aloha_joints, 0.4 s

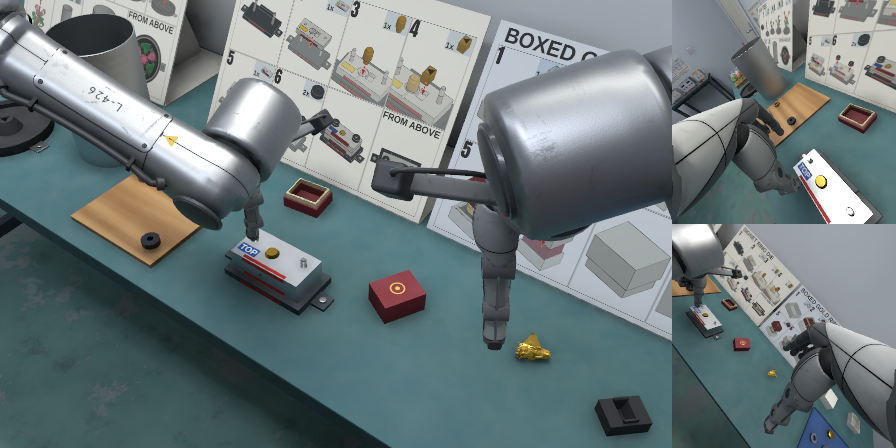R joints 7 100 44 111 -78 100 -151, 384 -411 282, 0 0 -100, 100 0 0, 104, tips 9 -10 133, 25 112 135, 7 113 135, -11 113 131. L joints 126 20 -99 100 103 -93 155, 571 -88 104, 7 -3 -100, -53 -85 -2, 46, tips 12 -9 134, 16 -96 135, 7 -47 81, -11 -43 72. Torso joints 548. Base. Camera -11 -396 688, 70 21 -69, 28 -96 -1
[2.198, 0.343, -1.722, 1.742, 1.794, -1.629, 2.713, 0.44, 0.012, -0.009, 0.134, 0.016, -0.096, 0.135, 0.007, -0.047, 0.081, -0.011, -0.043, 0.072, 0.124, 1.742, 0.772, 1.929, -1.363, 1.747, -2.633, 1.00, 0.009, -0.010, 0.133, 0.025, 0.112, 0.135, 0.007, 0.113, 0.135, -0.011, 0.113, 0.131, 0.548, 0.000, 0.000, 0.000]

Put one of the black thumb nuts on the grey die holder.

[2.166, 0.555, -1.743, 2.006, 1.600, -1.513, 2.517, 0.26, 0.014, -0.019, 0.134, 0.016, -0.084, 0.135, 0.006, -0.047, 0.081, -0.011, -0.043, 0.071, 0.124, 1.741, 0.772, 1.929, -1.364, 1.748, -2.634, 1.00, 0.009, -0.010, 0.133, 0.025, 0.112, 0.135, 0.007, 0.113, 0.135, -0.011, 0.113, 0.131, 0.548, 0.000, 0.000, 0.000]
